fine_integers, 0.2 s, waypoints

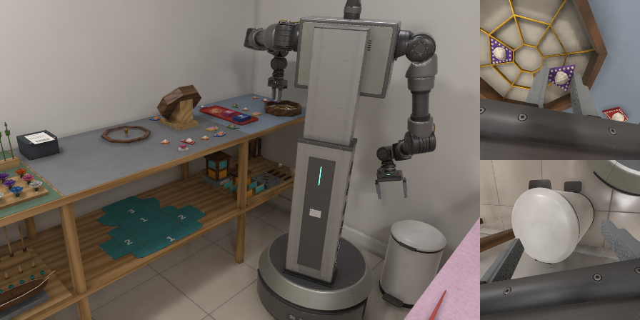R 259 -278 534, -29 -31 -90, 8 93 -35, 110. L 561 447 843, 0 0 -100, 32 95 0, 30. Base. Camera -1550 -255 1423, 84 37 -40, 41 -91 3
25895,-27849,53392,-1912,-28138,4910,11000,56106,44677,84349,5018,30969,42,3010,0,0,0

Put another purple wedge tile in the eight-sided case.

25873,-27823,53417,-1891,-28135,5106,11000,55825,43606,84229,5318,30942,57,2734,-6,0,-9
